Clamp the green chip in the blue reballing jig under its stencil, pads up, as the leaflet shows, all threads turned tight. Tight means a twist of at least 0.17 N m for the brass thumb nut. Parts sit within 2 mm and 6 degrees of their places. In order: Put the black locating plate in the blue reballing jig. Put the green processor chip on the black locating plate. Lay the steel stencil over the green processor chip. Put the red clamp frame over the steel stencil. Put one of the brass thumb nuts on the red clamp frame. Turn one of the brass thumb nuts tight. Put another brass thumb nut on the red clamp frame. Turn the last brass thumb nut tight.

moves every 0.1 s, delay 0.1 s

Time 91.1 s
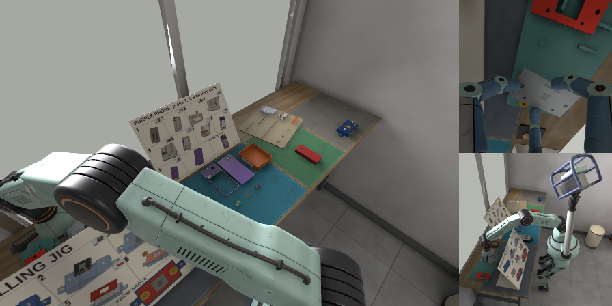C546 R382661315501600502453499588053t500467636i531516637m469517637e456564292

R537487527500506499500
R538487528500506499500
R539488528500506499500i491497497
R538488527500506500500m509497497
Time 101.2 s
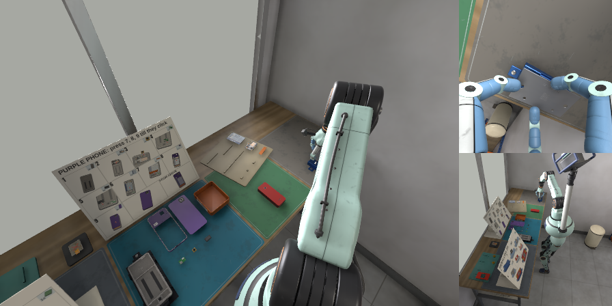C546 R603676414500600501574499567052t500467636i531515636m469516637e569567349

hold
hold
R502502499
R504504498500500499500
R505505497
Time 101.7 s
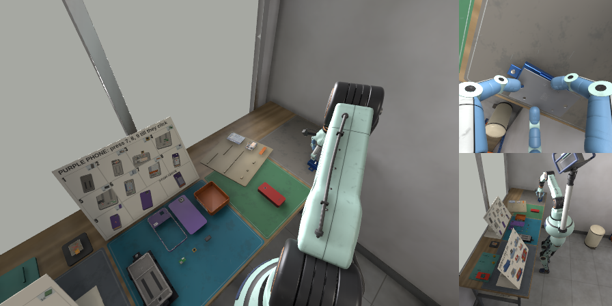C546 R604676414500600501574499568052t500467636i531515636m469516637e570567349

R505504496
hold
R501501499
hold
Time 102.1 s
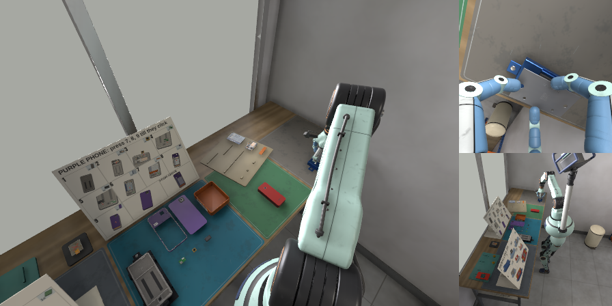C546 R606678413501600501574499568052t500467636i531515636m469516637e571568349

hold
R500502500500501500500
R501505500
R501506500500501501500
R500506500
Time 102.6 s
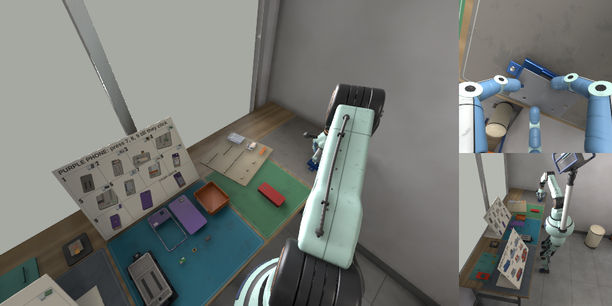C546 R606679413501600501574499567052t500467636i531515636m469516637e571569349

R500503500
R500501500
hold
hold
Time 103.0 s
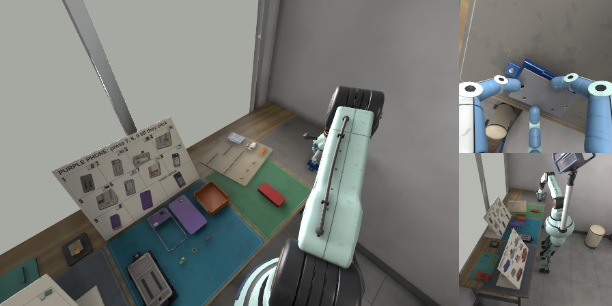C546 R606681413500600501575499567052t500467636i531515636m469516637e571570349

R500501500
R500502500
R500503500
R500505500500499500500
R500506500
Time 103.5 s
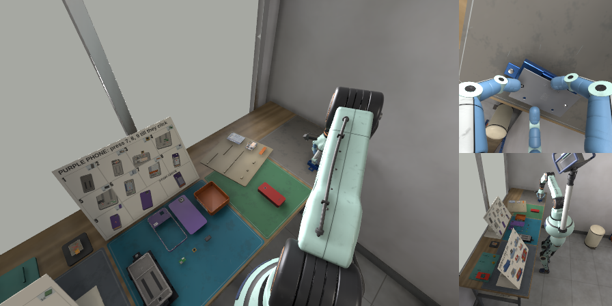C546 R606682413500600501575499567052t500467636i531515636m469516637e571570349

R500506500500500499500
R500505500
R500503500
hold
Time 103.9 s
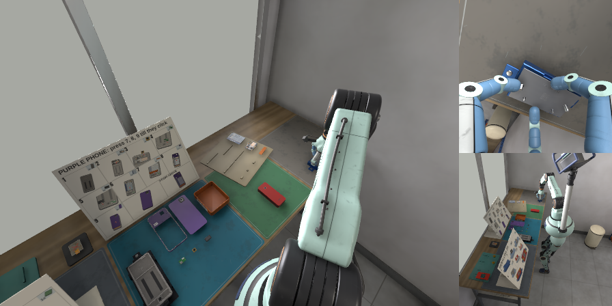C546 R606684413501600501574499567052t500467636i531515636m469516637e572572350

hold
Rt500502499m506499498
Rt500501500i497501501m504500500
Rt500497504i501503504m499503504
Rt500493507i504505506m496504506
Ri505505506m495505506
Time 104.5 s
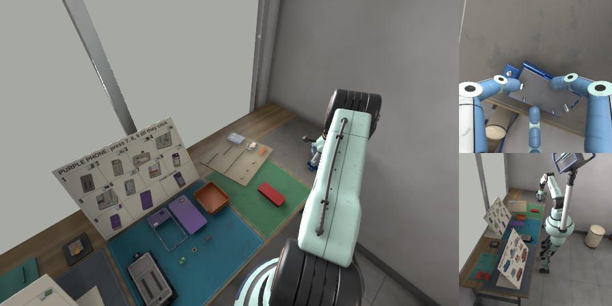C546 R606684413501600501574499567053t500467636i531516637m469516637e571572350

Rt500493505m496504505
Rt500493503i501501502m499501502
Rt500494501
Rm501499499
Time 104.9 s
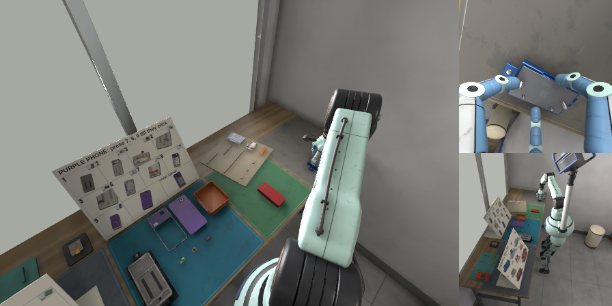C546 R606683413500600501574499567063t500465641i536521643m464521644e572572350

Rt500495500
Rt500495501
Rt500495502
R499502499t500494503
R499501499
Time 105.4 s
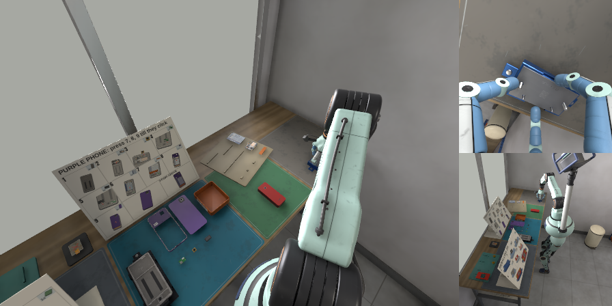C546 R606683413500600501574499567063t500464639i536521643m465520643e572572350

R500499500
R500496500t500499501
R500494500t500500501
R500491500t500501501
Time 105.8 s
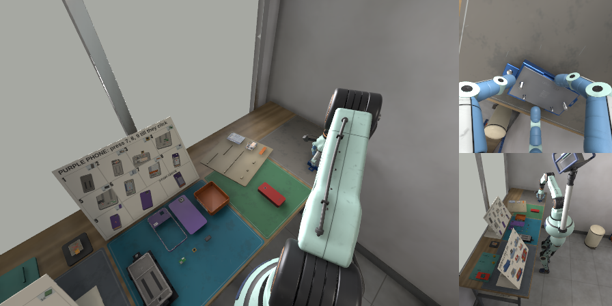C546 R606683413501600501574499567067t500458642i536521643m465520643e571571350

R500487500
R500483500
R500481500
R500484500
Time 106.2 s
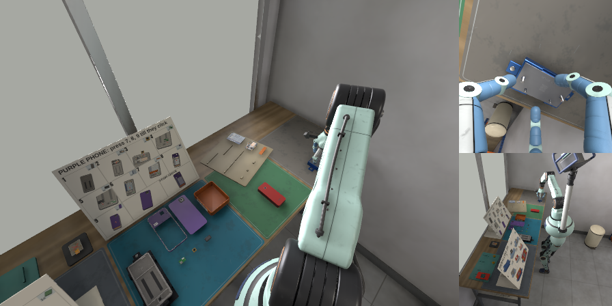C546 R606677413501600501574499567066t500459643i536521643m465520643e571567348

R500488500
R500494500
R501498500
hold
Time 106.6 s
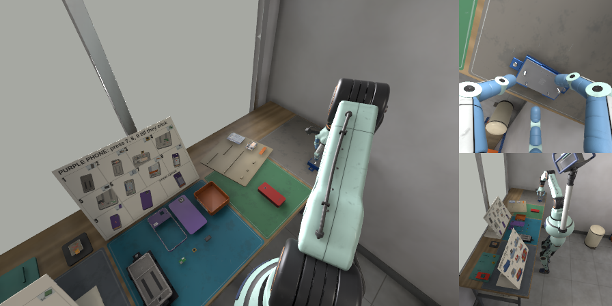C546 R606672413501600501574499567066t500459643i536521643m465520643e570564347

R500500500
R498500500t500503497i495497493m505497493
R493498499500497500500t500509493i490494489m509495489
R485495498500494500500t500511492i496497497m504498497
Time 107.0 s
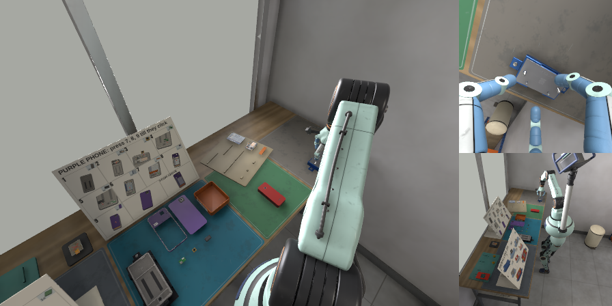C546 R606672413501600501574499567064t500459643i534520643m466520642e570564347

R471491497500491500500t500508497i496497500m504497500
R458489496500487500500t500497501i498499497m502499498
R450486495500484500500t500497499i498499495m502499495
R445485494499481501500t500498496
